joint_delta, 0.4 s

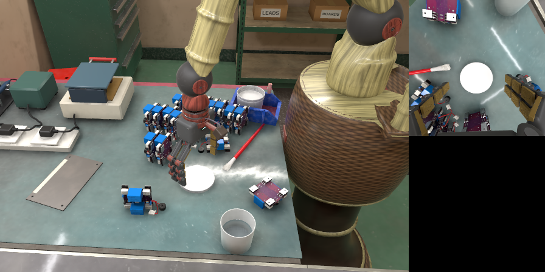R joints -25 29 20 112 1 19 60, 468 204 54, -1 0 -100, 60 80 0, 132. Torso joints 248. Camera 407 876 722, 5 -77 -64, -100 -6 0

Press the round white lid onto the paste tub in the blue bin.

R504535520483495459501486
